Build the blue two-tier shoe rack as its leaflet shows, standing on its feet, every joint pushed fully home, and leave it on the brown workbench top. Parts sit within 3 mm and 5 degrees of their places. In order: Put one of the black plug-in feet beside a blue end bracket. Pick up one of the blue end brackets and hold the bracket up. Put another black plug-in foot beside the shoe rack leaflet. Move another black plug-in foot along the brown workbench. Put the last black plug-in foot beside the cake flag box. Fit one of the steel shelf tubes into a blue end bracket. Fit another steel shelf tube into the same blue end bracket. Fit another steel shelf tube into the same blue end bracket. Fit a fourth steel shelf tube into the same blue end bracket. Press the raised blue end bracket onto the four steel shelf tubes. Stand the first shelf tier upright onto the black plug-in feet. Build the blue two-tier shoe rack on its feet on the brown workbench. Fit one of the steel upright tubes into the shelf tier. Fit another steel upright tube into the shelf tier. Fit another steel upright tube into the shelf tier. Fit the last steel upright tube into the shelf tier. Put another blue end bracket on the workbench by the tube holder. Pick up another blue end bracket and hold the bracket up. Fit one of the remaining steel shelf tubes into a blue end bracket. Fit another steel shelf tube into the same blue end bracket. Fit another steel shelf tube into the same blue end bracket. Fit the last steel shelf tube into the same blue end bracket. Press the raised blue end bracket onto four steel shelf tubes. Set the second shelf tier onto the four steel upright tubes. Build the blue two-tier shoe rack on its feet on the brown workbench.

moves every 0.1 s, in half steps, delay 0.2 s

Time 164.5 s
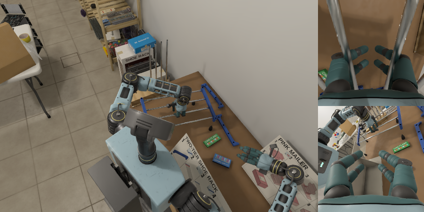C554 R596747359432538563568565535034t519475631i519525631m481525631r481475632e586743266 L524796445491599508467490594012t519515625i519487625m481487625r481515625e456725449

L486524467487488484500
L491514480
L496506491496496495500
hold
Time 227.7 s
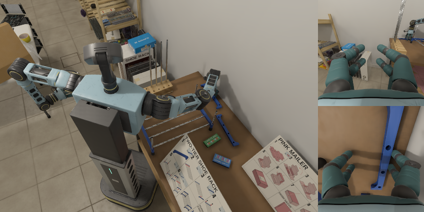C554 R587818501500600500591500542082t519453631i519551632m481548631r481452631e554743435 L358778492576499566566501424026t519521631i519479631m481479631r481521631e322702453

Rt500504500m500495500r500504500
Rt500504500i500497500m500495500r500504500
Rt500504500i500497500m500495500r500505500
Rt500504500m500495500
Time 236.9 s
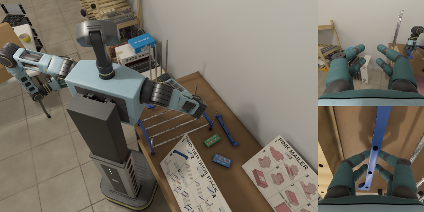C554 R505809481500600499552499414013t519492631i519522631m481515631r481486631e546740419 L358754492576499566566501424026t519521631i519479631m481479631r481521631e322679453

hold
R502498498
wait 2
R502508498
R502518498
R502530498502500500500
R502540498
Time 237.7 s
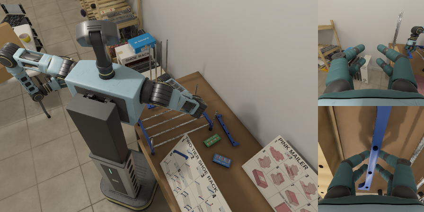C554 R506810481500600499552499414013t519492631i519522631m481515631r481486631e546740419 L358754492576499566566501424026t519521631i519479631m481479631r481521631e322679453

R502544496502500502500
R502542496502500502500
R502530496
R502520498502500500500t500509496i500487496r500515493
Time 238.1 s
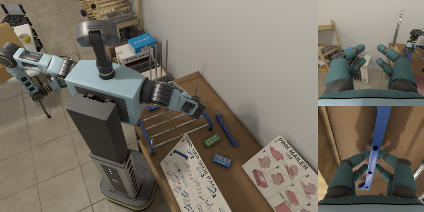C554 R506817481499600500552500414013t519492631i519522631m481515631r481486631e545742418 L358754492576499566566501425026t519521631i519479631m481479631r481521631e322679453

hold
R500504498
hold
hold
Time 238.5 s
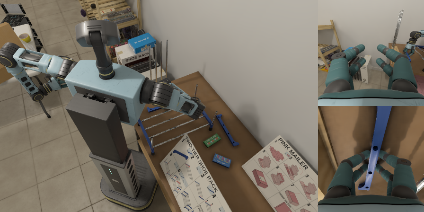C554 R506819482499600500552501414013t519492631i519522631m481515631r481486631e544742418 L358754492576499566566501425026t519521631i519479631m481479631r481521631e322679453

Rt500505498i500493498m500491497r500508497
Rt499500500i500501500m500501500r500501500
Rt500498500i500502500m500502500r500498500
Rt500496500i500504500m500504500r500496500
Rt500485500i500510500m500510500r500490500
Rt500478499i500514500m500517499r500484499
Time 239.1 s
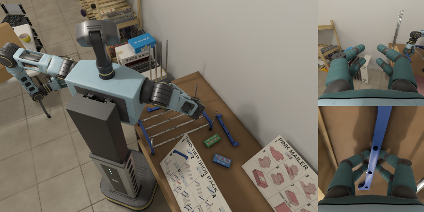C554 R506819482499600500552501414018t519490631i519524631m481517631r481483631e544742418 L358754492576499566566501424026t519521631i519479631m481479631r481521631e322679453

Rt500478499i500508500m500517499r500484499
Rt500488499i500501500m500514499r500492499
Rt500500501m500503500r500501500
Rt500505501m500496501
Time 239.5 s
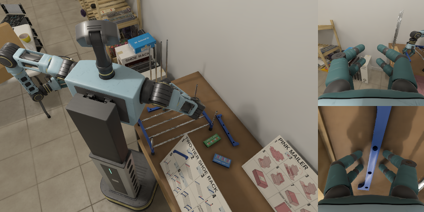C554 R506819481499600500552501414050t518468630i519534631m481532630r481469631e544742418 L358754492576499566566501424026t519521631i519479631m481479631r481521631e322679453

Ri500498501m500493501
hold
Ri500495500
Rt500503499i500495499m500496499r500505499
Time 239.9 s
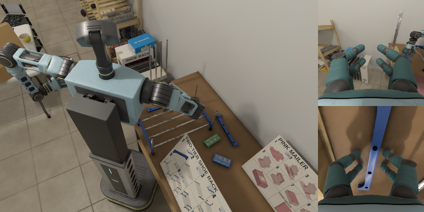C554 R506819481499600500552501414046t518471631i519533631m481530631r481471631e544742418 L358754492576499566566501424026t519521631i519479631m481479631r481521631e322679453

R502496498t500507498i500489498m500491498r500510498
R502488498t500499500i500497500m500501500r500499500
R502470498t500497501m500503501
R504450498500498500500m500504501r500495501
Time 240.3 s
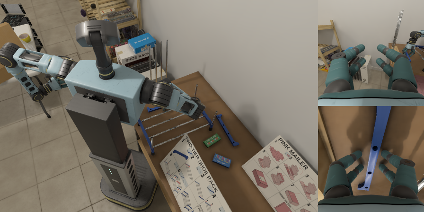C554 R506818481499600500552501414034t518476630i519526630m481524630r481477630e544742418 L358754492576499566566501424026t519521631i519479631m481479631r481521631e322679453

R514430498500494500500
R533416496500488500500
R559406493500478500500
R588404490500468500500
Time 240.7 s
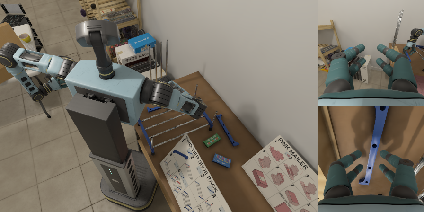C554 R508809481499600501554501416040t518472631i519527631m481528631r481472631e548739417 L358754492576499566566501424026t519521631i519479631m481479631r481521631e322679453

R614410485500458500500
R633420479500450500500
R644432472500444500500
R651444465498442500500
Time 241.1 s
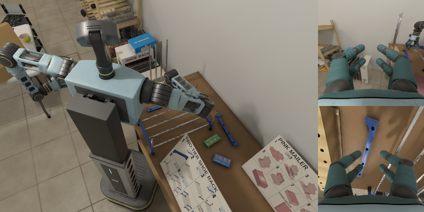C554 R521796480499600501568501426040t518472631i519527631m481528631r481472631e558728411 L358754492576499566566501424026t519521631i519479631m481479631r481521631e322679453

R654452459500440500500
R656462453500438498500
R657472449500436498500
R655482443500436498500
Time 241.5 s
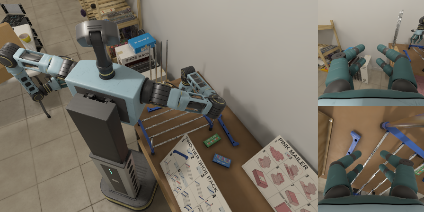C554 R545786475499600501588501452040t518472631i519528631m481528631r481472631e565714401 L358754492576499566566501424026t519521631i519479631m481479631r481521631e322679453

R654492439500434498500
R652502435500434498500
R647516428500436498500
R638532421500438498500
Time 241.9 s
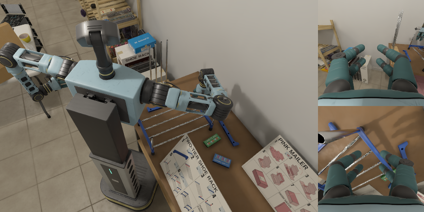C554 R574784465499600501600501491040t518472631i519528631m481528631r481472631e567705392 L358754492576499566566501424026t519521631i519479631m481479631r481521631e322679453

R622546421500446498500
R601556425498456498500
R576554436498468498500
R550548451500480498500
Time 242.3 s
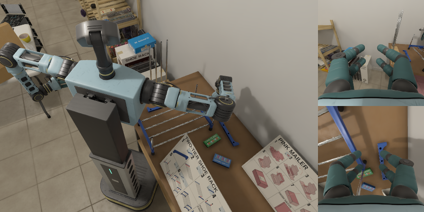C554 R592789454499600500598501519040t518472631i519528631m481528631r481472631e567703389 L358754492576499566566501424026t519521631i519479631m481479631r481521631e322679453

R528534469500488498500
R512520483
hold
hold
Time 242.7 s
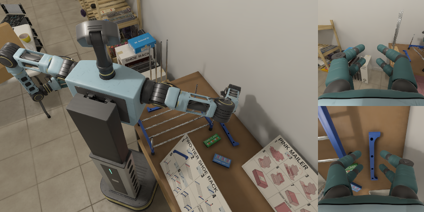C554 R601797446499600500595501530040t518472631i519528631m481528631r481472631e567704389 L358754492576499566566501424026t519521631i519479631m481479631r481521631e322679453

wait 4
R498500500
hold
hold
E491499
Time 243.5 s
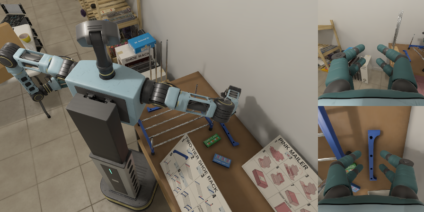C554 R601798446500600500595500531040t518472631i519528631m481528631r481472631e567705390 L358754492576499566566501424026t519521631i519479631m481479631r481521631e322679453

R498498498 E468497
E438493
E416491
E412491
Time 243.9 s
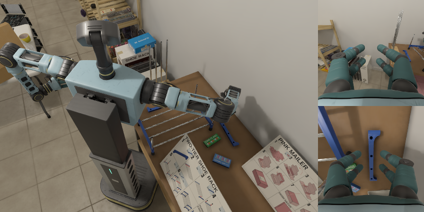C554 R601797446500600500595500531040t518472631i519528631m481528631r481472631e567704389 L358754492576499566566501424026t519521631i519479631m481479631r481521631e322679453

E431493
hold
hold
hold
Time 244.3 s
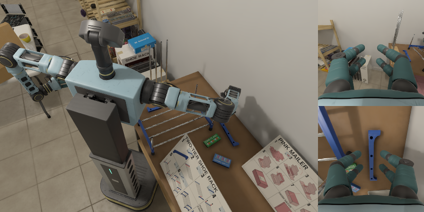C554 R601797446500600500595500531040t518472631i519528631m481528631r481472631e567704389 L358754492576499566566501424026t519521631i519479631m481479631r481521631e322679453

hold
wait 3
R500510500
R500522500
R500542500
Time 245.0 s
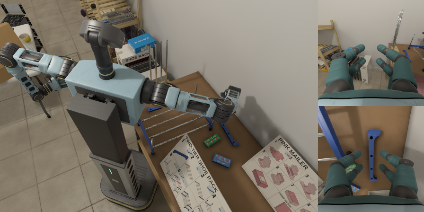C554 R601798446500600500595500531040t518472631i519528631m481528631r481472631e567705390 L358754492576499566566501424026t519521631i519479631m481479631r481521631e322679453

R498558501
R499572498
R499578498
R499572498
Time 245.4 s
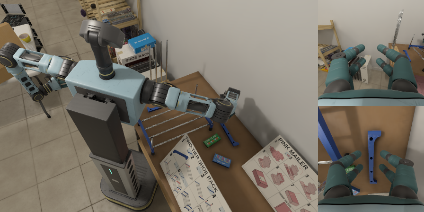C554 R601804446499600500595501530040t518472631i519528631m481528631r481472631e566710392 L358754492576499566566501424026t519521631i519479631m481479631r481521631e322679453

R497560499
R499544498
R499530498
hold
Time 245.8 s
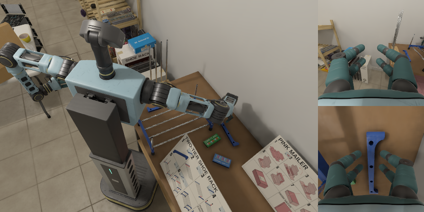C554 R601817446499600500595501530040t518472631i519528631m481528631r481472631e564717397 L358754492576499566566501424026t519521631i519479631m481479631r481521631e322679453

R500506500
hold
hold
hold
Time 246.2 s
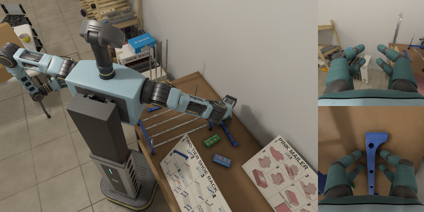C554 R601819446500600500595500531040t518472631i519528631m481528631r481472631e563719397 L358754492576499566566501424026t519521631i519479631m481479631r481521631e322679453

Rt500505500i500495500m500495500r500504500
R499500498
Rt500505500i500495500m500495500r500504500
Rt500505500i500495500m500495500r500504500
Rt500505500i500495500m500495500r500504500
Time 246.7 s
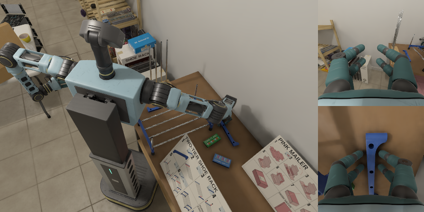C554 R601819446500600500595500531031t518476631i519523631m481523631r481476631e563719397 L358754492576499566566501425026t519521631i519479631m481479631r481521631e322679453

Rt500505500i500495500m500495500r500504500
Rt500505500i500495500m500495500r500504500
Rt500505500i500495500m500495500r500504500
Rt500505500i500495500m500495500r500504500
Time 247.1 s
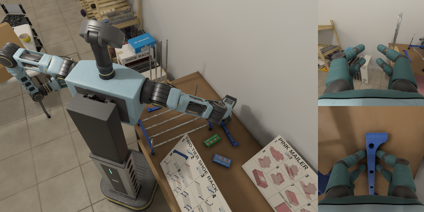C554 R601819446500600500595500531020t518482631i519518631m481518631r481480631e563719397 L358754492576499566566501424026t519521631i519479631m481479631r481521631e322679453

Rt500503500i500495500m500495500r500504500
R500502500t500500499i500501500m500499500r500504501
Rt500506498i500493497m500493497r500506498
Rt500514494i500481491m500481491r500518492
Rt500521490i500470484m500471484r500528485
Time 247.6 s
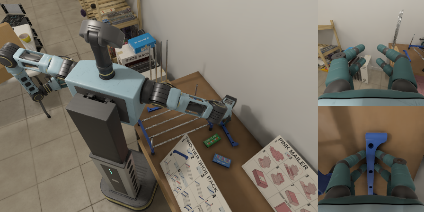C554 R601819446500600500595500531015t518484631i519515631m481515631r481484631e563719397 L358754492576499566566501424026t519521631i519479631m481479631r481521631e322679453

R499500498t500521490i500469483m500470483r500529484
R499490498
R499476498
R499450498
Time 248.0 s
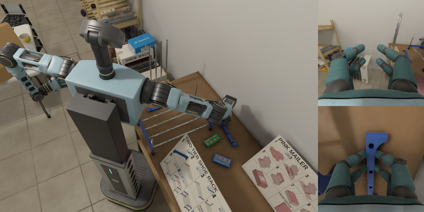C554 R601818446500600500595500531012t518486630i519514631m481513631r481485630e563719397 L358754492576499566566501424026t519521631i519479631m481479631r481521631e322679453

R501426497
R502396495
R506370492
R511350488
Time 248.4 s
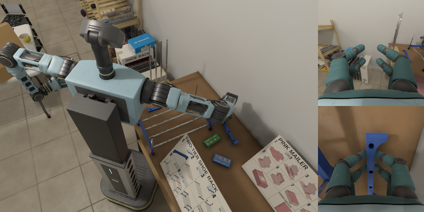C554 R601808446500600500595500531012t518486630i519514631m481513631r481485630e565712393 L358754492576499566566501425026t519521631i519479631m481479631r481521631e322679453

R515336482
R519330476
R524326472
R530324470
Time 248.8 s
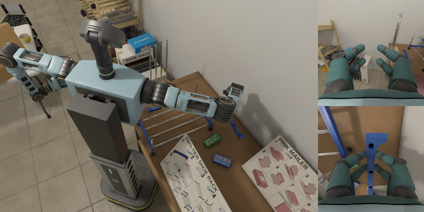C554 R604783444501600500595499531012t518486630i519514631m481513631r481485630e567696385 L358754492575499566566501425026t519521631i519479631m481479631r481521631e322679453

R531328468
R532340470
R527358474
R520390478
